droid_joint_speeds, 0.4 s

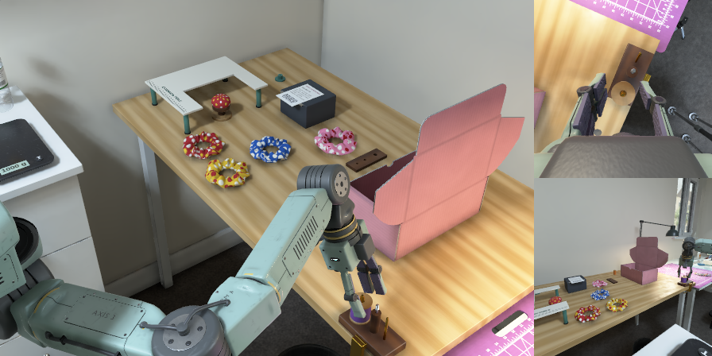R joints 79 99 -82 95 -103 96 -88, 707 -359 79, 11 -37 -92, -98 -22 -3, 54. Torso joints 578. Base. Camera 25 -782 943, 57 56 -60, 70 -71 -1

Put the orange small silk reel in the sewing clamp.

[0.01, 0.10, 0.26, 0.07, 0.21, 0.08, 0.01, 0.55, 0.003, 0.000, 0.000, 0.000]
